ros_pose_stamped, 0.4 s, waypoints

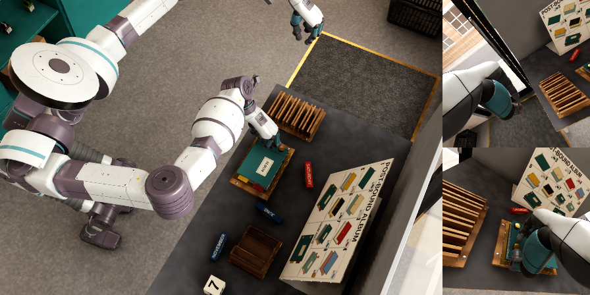R 757 159 909, -1 -1 -100, 87 -49 0, 10, tips 25 38 133, 26 79 136, 9 56 80. L 819 476 1124, -1 -1 -100, -97 26 0, 2, tips 21 -41 153, 24 -74 155, 9 -54 92. Base. Camera 845 -683 2372, -14 47 -87, 97 25 -1
right_pose: {position: {x: 0.7574, y: 0.1593, z: 0.9090}, orientation: {x: 0.864, y: 0.503, z: -0.006, w: 0.005}}
right_gripper: {position: 0.0097}
right_thumb: {thumb_x: 0.0247, thumb_y: 0.0375, thumb_z: 0.1332}
right_index: {index_x: 0.0259, index_y: 0.0794, index_z: 0.1362}
right_middle: {middle_x: 0.0086, middle_y: 0.0558, middle_z: 0.0799}
left_pose: {position: {x: 0.8190, y: 0.4761, z: 1.1236}, orientation: {x: 0.610, y: -0.793, z: 0.002, w: 0.005}}
left_gripper: {position: 0.0024}
left_thumb: {thumb_x: 0.0213, thumb_y: -0.0413, thumb_z: 0.1528}
left_index: {index_x: 0.0238, index_y: -0.0743, index_z: 0.1552}
left_middle: {middle_x: 0.0090, middle_y: -0.0539, middle_z: 0.0924}
base: {forward: 0.0000, left: 0.0000, turn_left: 0.000}

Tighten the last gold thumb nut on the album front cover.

right_pose: {position: {x: 0.7613, y: 0.1601, z: 0.9085}, orientation: {x: 0.577, y: 0.817, z: -0.001, w: -0.002}}
right_gripper: {position: 0.0089}
right_index: {index_x: 0.0259, index_y: 0.0787, index_z: 0.1352}
right_middle: {middle_x: 0.0086, middle_y: 0.0540, middle_z: 0.0920}
left_pose: {position: {x: 0.8194, y: 0.4761, z: 1.1234}, orientation: {x: 0.610, y: -0.793, z: 0.002, w: 0.005}}
left_gripper: {position: 0.0025}
left_thumb: {thumb_x: 0.0218, thumb_y: -0.0406, thumb_z: 0.1533}
left_index: {index_x: 0.0238, index_y: -0.0742, index_z: 0.1552}
left_middle: {middle_x: 0.0090, middle_y: -0.0539, middle_z: 0.0925}
